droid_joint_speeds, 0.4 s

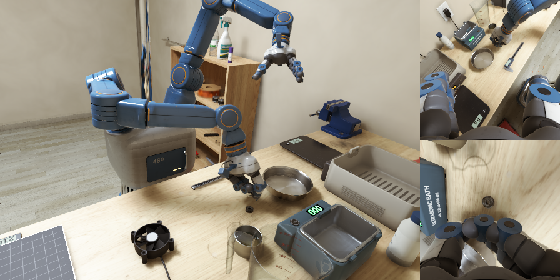R joints 16 78 68 81 75 -70 52, 632 29 38, 45 11 -88, -86 -22 -47, 0, tips 0 -22 116, 16 -19 89, -15 -4 112. L joints 16 -3 -6 105 31 57 -6, 444 288 303, 53 -52 -67, -78 -62 -14, 115, tips 0 72 116, 15 -71 117, -15 -71 117. Torso joints 150. Camera 1033 -416 495, -72 53 -46, 57 82 6

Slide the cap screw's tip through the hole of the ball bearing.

[0.30, -0.08, 0.09, 0.12, 0.21, 0.17, -0.68, 1.00, 0.000, 0.000, 0.000, 0.000, 0.000, 0.000, 0.000, 0.000, 0.000, 0.00, 0.00, 0.00, 0.00, 0.00, 0.00, -0.01, 0.00, 0.000, 0.000, 0.000, 0.000, 0.000, 0.000, 0.000, 0.000, 0.000, 0.000]
